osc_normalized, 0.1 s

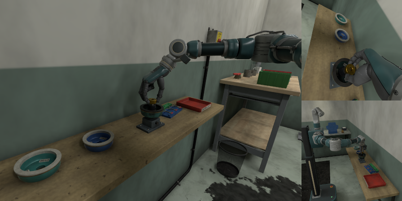R 565 -202 972, -1 -2 -100, 50 86 -3, 26, tips 16 26 124, 24 68 125, 6 67 125, -10 43 56, -22 42 51. Base. Camera 166 260 1165, 63 -71 -31, -74 -67 5

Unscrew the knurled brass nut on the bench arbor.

[0.000, 0.000, 0.000, 0.001, 0.011, 0.314, 0.76, -0.006, -0.005, 0.000, 0.000, 0.000, 0.000, 0.000, 0.011, 0.005, 0.000, 0.000, 0.000, 0.000, 0.000, 0.000, 0.000, 0.000, 0.000]
